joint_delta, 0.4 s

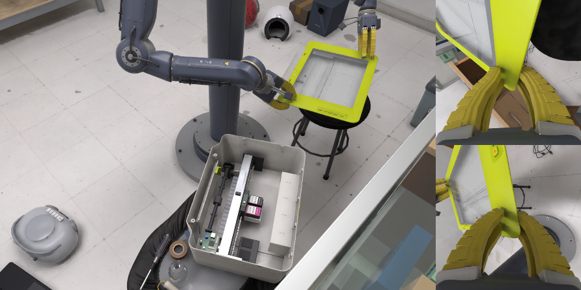R joints 17 27 -58 102 -141 59 22, 391 34 218, 6 71 -70, 18 -70 -69, 18. L joints -34 62 -15 106 39 -10 87, 341 455 220, 64 -30 -70, -52 51 -69, 20. Camera 1053 -605 1031, -56 30 -77, 47 88 0

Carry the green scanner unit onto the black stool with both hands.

R503407448468386531537482 L388550540425489637477481
